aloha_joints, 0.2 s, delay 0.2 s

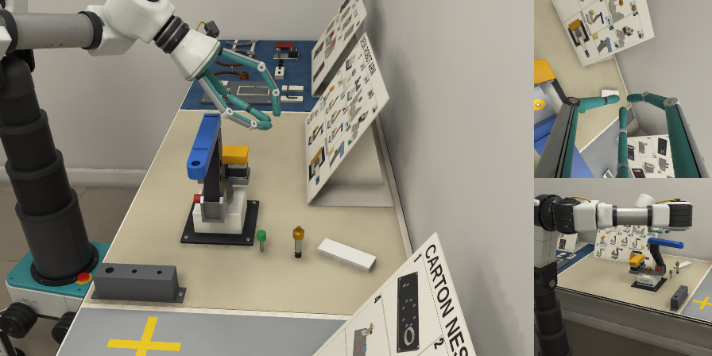R joints 87 58 -105 121 32 -56 125, 683 -195 274, 72 11 -68, 56 -68 48, 17, tips 0 -14 198, 13 7 197, -14 8 197. Torso joints 425. Base. Camera 865 -1002 686, -19 82 -55, 98 22 -1
[1.521, 1.012, -1.829, 2.120, 0.555, -0.982, 2.190, 0.10, 0.000, -0.014, 0.198, 0.013, 0.007, 0.197, -0.014, 0.008, 0.197, 0.425, 0.000, 0.000, 0.000]

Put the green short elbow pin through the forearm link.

[1.520, 0.783, -1.798, 1.731, 1.127, -1.049, 2.228, 0.17, 0.000, -0.021, 0.199, 0.018, 0.011, 0.199, -0.018, 0.010, 0.199, 0.425, 0.000, 0.000, 0.000]
